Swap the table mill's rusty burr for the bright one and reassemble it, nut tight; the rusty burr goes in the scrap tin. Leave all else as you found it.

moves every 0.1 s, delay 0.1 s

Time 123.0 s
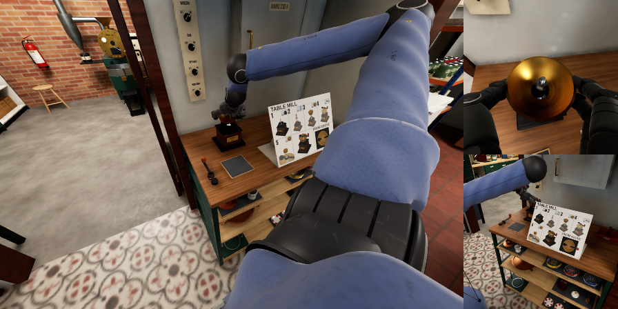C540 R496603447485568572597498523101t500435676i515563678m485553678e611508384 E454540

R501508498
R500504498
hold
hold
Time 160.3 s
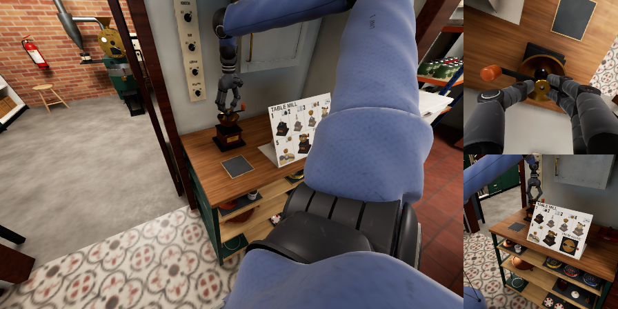C540 R497593449500600500415500447020t500478675i515520678m485522678e587486386 E454540

R501500497500548500500
R501499497499547500500
R501500497499546500500
R500500497499547499500e501513507
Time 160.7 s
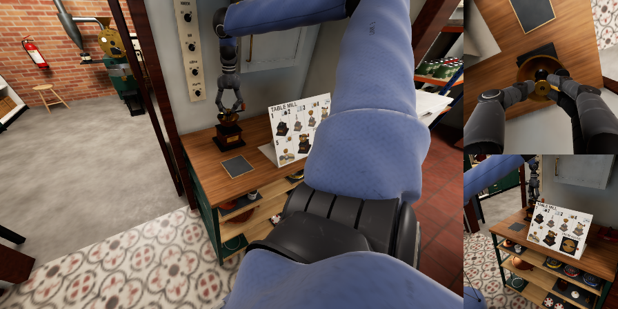C540 R497593449499600500400499507020t500478675i515521678m485522678e588489387 E454540

R500500497499547499500
R500500497500547499500e498504503
R500499497500545500500e497496499
R500500497499543500500
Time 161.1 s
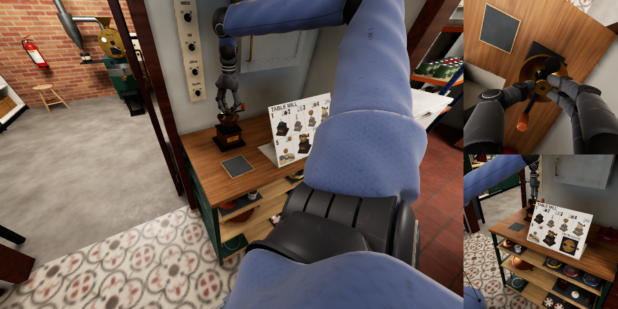C540 R497593448500600500435500576020t500479675i515521678m485522678e589491388 E454540

R501500498499545500500
R501500498499546500500
R501500497499533500500
R501500498500514499500
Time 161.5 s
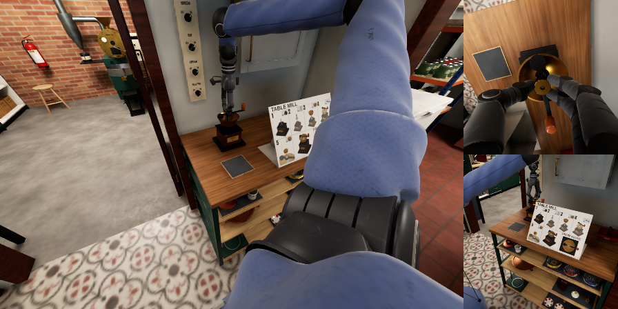C540 R497593448499600500495500600020t500478675i515521678m485522678e590493389 E454540

hold
hold
Rt500507498i500493498m500493498
R502499498499498500500t500502500i500498500m500498500e497494498
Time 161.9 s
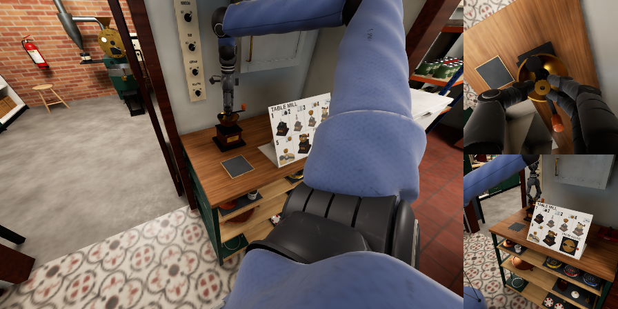C540 R497593448500600501501499600020t500478675i515521678m485521678e589493389 E454540

R502498497499494500500t500499500i500501500m500501500e495489496
R501498497500488500500t500498500i500502500m500503500
R502498498501473500500t500497499i500503499m500503499e499500501
R502498499501458500500t500495500i500505500m500506500
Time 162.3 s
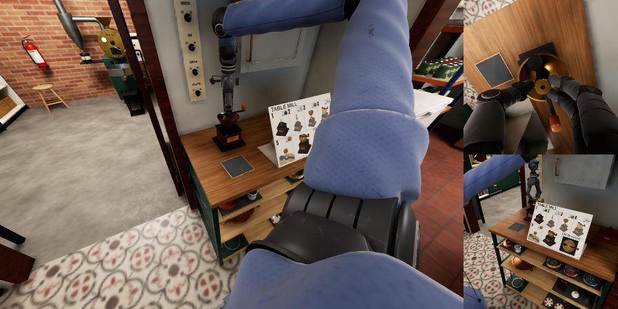C540 R497593448500600500487500599025t500476676i515524678m485524678e589490387 E454540

R501498499500452500500t500495500i500505499m500506500
R499497498500452500500t500496501i500505500m500504500
R499496498501452500500t500497501i500502500
R501498499501452500500
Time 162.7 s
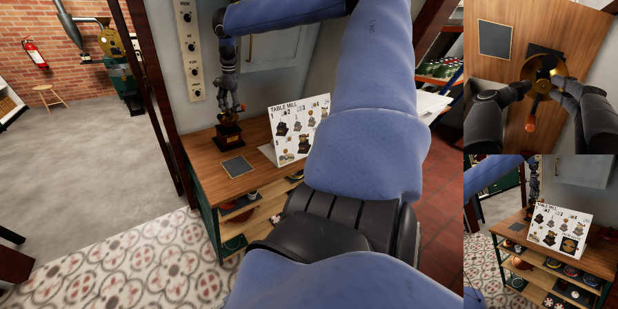C540 R497593448500600500432500573036t500471676i515529678m485529678e587486386 E454540

R501498500501452500500i500499500
R500498500501452500500
R500498500500452500500
R500498500500452500500e492493498
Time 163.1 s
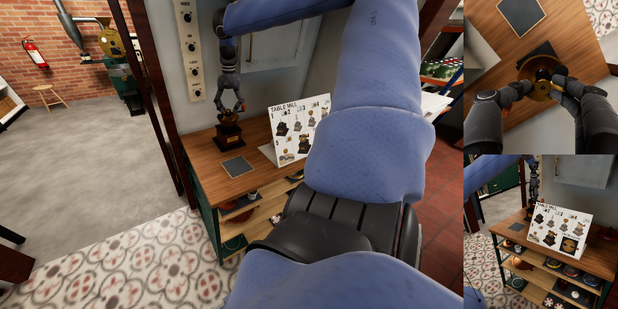C540 R497593448500600500400500500037t500470676i515530678m485530678e584480383 E454540

R500498500501452500500
R500498499501452500500
R499497499501452500500
R499498499501451500500
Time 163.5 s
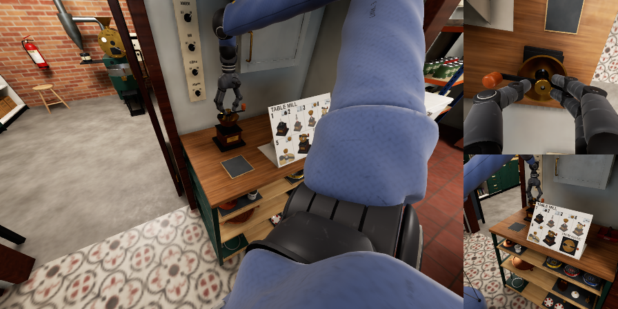C540 R497593449500600500420500440037t500470676i515530678m485530678e582476381 E454540

R499497499501450500500
R499498499501450500500
R499498499501450500500
R499498499500450500500
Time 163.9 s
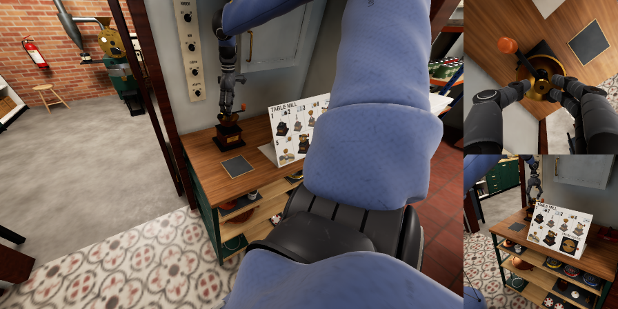C540 R497593449500600500492500400037t500470676i515530678m485530678e575468376 E454540

R498497498500449500500
R498497498501449500500
R499498498501450501500
R500498498501450501500
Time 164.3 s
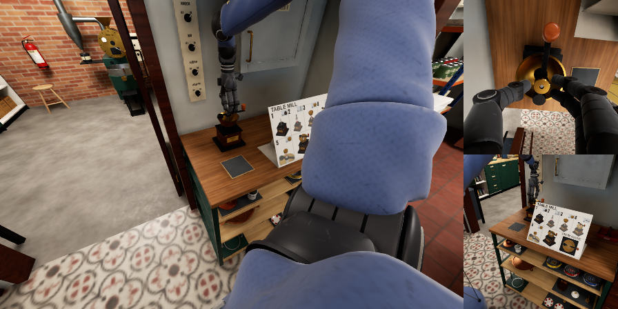C540 R496593449500600500564500423037t500470676i515530678m485530678e569460372 E454540

R500498497501448500500
R500497497501448500500
R499497498501447500500
R500497498501448500500
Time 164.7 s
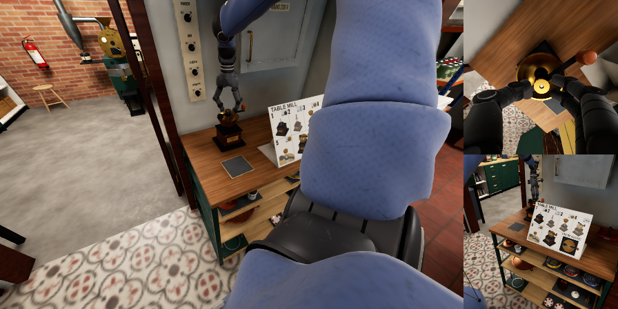C540 R496593449500600500600500491037t500470676i515530678m485530678e561453367 E454540

R501498497501450500500e489496497
R501498497500452500500e498502502
R501498498500452500500e501504504
R501498498501456500500e500503504
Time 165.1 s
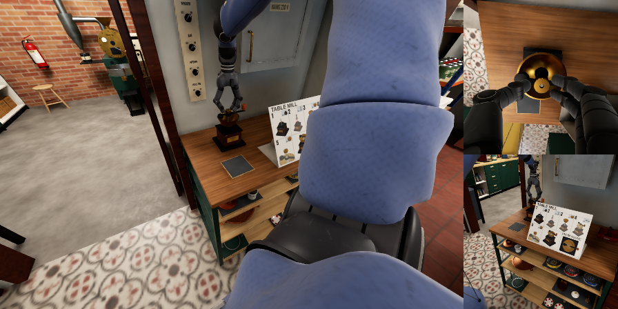C540 R497593448500600500578500562037t500470676i515530678m485530678e558451365 E454540

R500498498501473500500
R499498498500490500500
hold
R501499498
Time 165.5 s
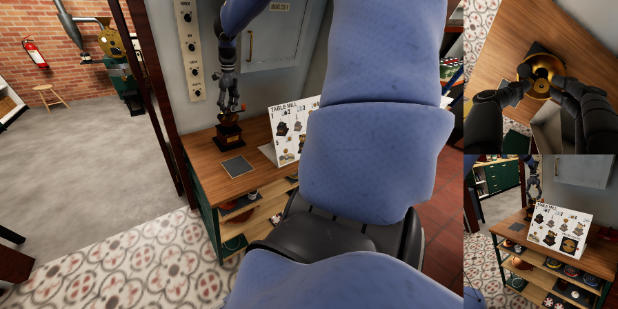C540 R496593448500600500553500585037t500470676i515530678m485530678e558451364 E454540

hold
hold
hold
hold
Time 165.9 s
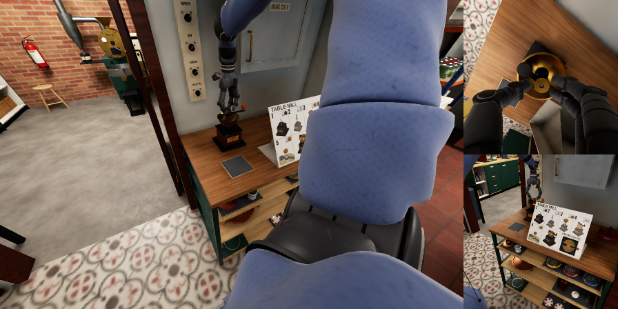C540 R497593448500600500553500585037t500470676i515530678m485530678e558451364 E454540

R499499498t500508500i500492500m500492500e504508508
R499500498t500512500i500488500m500489500e507510510
R500500499i500489500m500489500e504508508
Rt500502499i500498499m500499499
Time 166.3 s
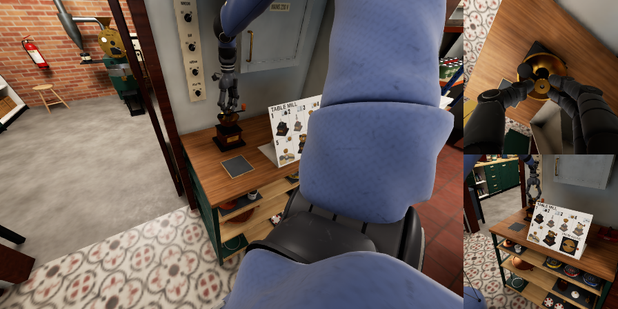C540 R496593448500600500553500585023t500477677i515522679m485522678e560452366 E454540

Rt500507496i500496497m500497498
Rt500513494i500492496m500493497
Ri500491497m500492497
R500498498500502500500t500513495i500490497m500491497
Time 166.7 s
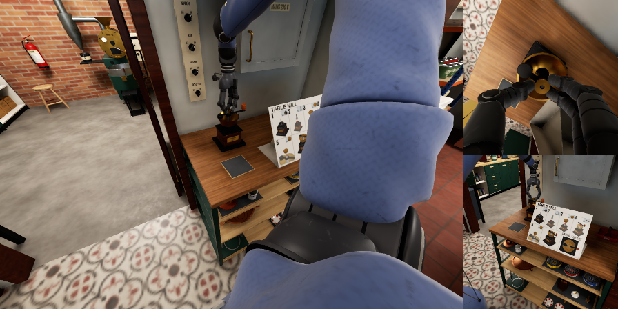C540 R496593448500600500553500585021t500478676i515522677m485521677e560453366 E454540

R500498499500510500500e513514512
R500498499500520500500t500511497i500492498m500493498e525524520
R500498499500535500500t500508498i500493499m500495499
R500499499500547500500
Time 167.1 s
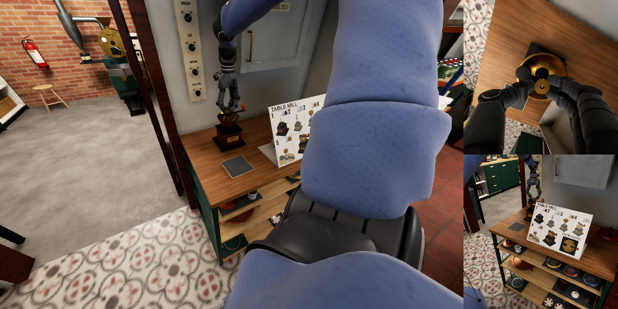C540 R496593448500600500577500564021t500477676i515521678m485521677e568459371 E454540

R499499499499550500500t500511496i500493498m500494498
R500499499499550500500t500513495i500491497m500492498e513521516
R500499499499550500500i500490496m500492497
R501499499500549500500t500513495
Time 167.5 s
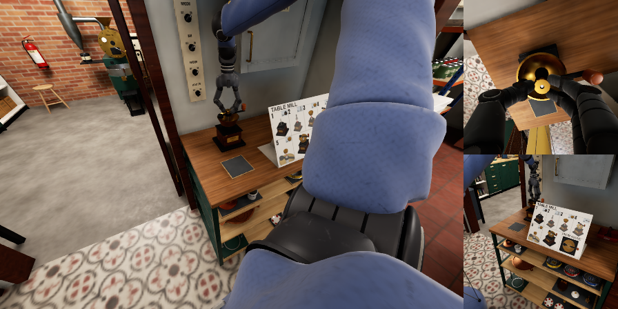C540 R496593449500600500600500493021t500478676i515521678m485521677e575467376 E454540

R501499499500549500500i500491497
R500499498499550500500
R501499499499550500500
R501499498499549500500
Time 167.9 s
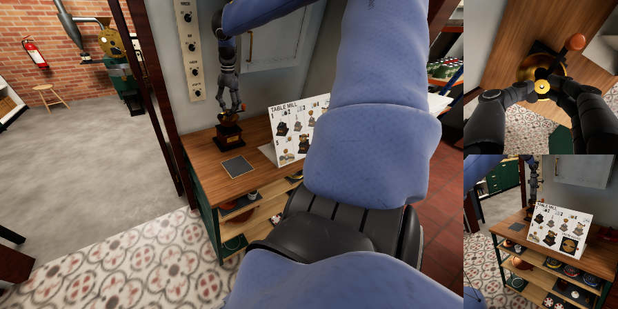C540 R496593449500600500568500427021t500478676i515521677m485521677e580473379 E454540

R501499498499547500500e503513508
R501499498499544499500
R501499498500543499500
R501500497500546500500
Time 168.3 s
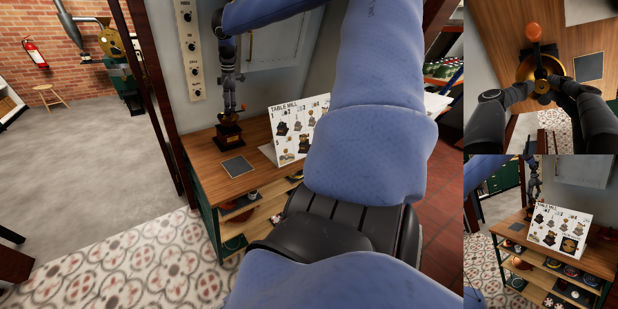C540 R497593449500600500506500400021t500478676i515521677m485521677e582477382 E454540

R502500497499548500500
R502499497499550500500
R501499497499549500500
R501499497499548500500
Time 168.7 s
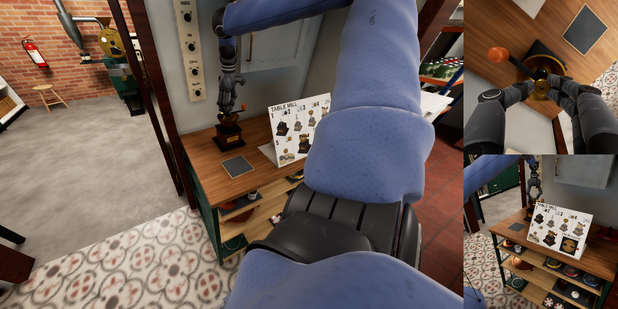C540 R497593449500600500444500417021t500478676i515521677m485521677e585482384 E454540

R501500497499548500500
R500500496500548499500
R500499496500547499500
R500500497499547500500
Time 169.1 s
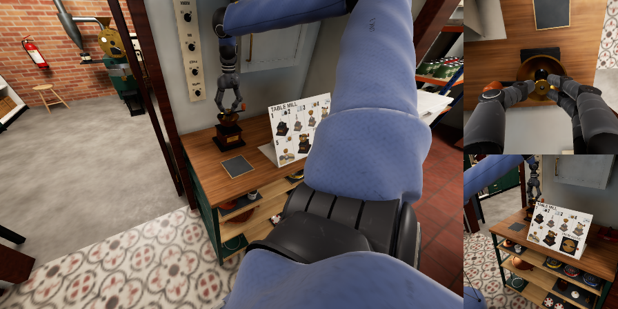C540 R497593449500600500401500483021t500478676i515521677m485522677e587487386 E454540

R500500497499548500500e504515508
R500499496499547500500
R500500497500547500500
R500500497500547500500
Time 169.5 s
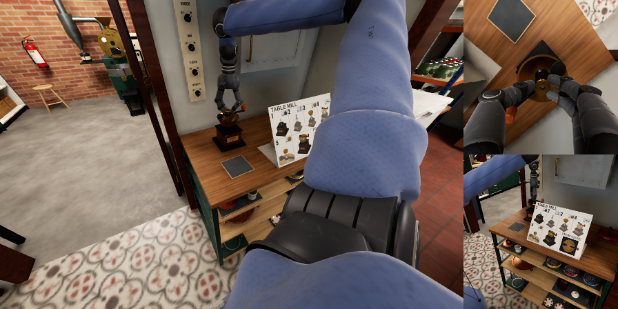C540 R497593448500600500411500545020t500479676i515522677m485522677e589491388 E454540

R499499497499545500500e495497500
R499500497499545500500
R499499497499545499500
R500500498499546500500
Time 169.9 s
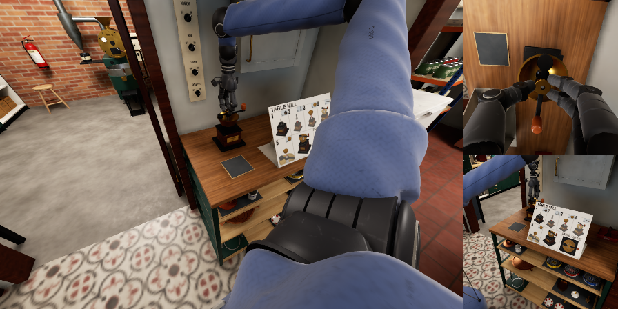C540 R497593448500600500468500595021t500479675i515522678m485522677e589492388 E454540

R500500498500536500500
R500499498500518500500
hold
hold
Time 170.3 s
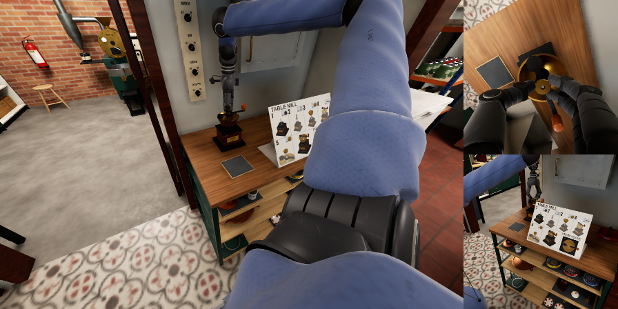C540 R496593448500600500501500600021t500479675i515522678m485522677e589493389 E454540

Rt500509497i500492497m500493498
R501499498500498500500t500503499i500497499m500497499e495493498
R501498498500494500500t500499500i500501500m500501500e493487496
R501498498500487500500t500498500i500502500m500502500e496495499
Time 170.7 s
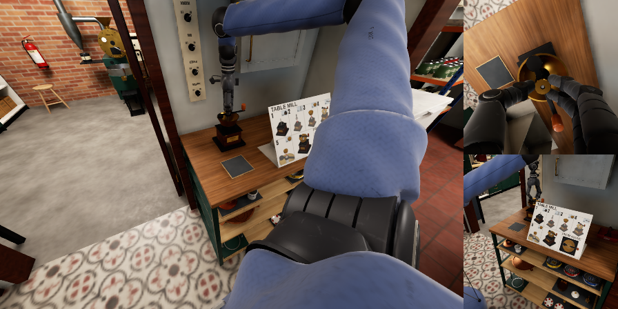C540 R497593448500600500498500600023t500478676i515523678m485523677e588490387 E454540

R501498498500472500500t500497500i500503500m500503500
R501498499500458500500t500496500i500503500m500504500e496496499
R500496499501453500500t500494500i500504500m500506500
R500497499501452500500t500495500i500503500m500504500
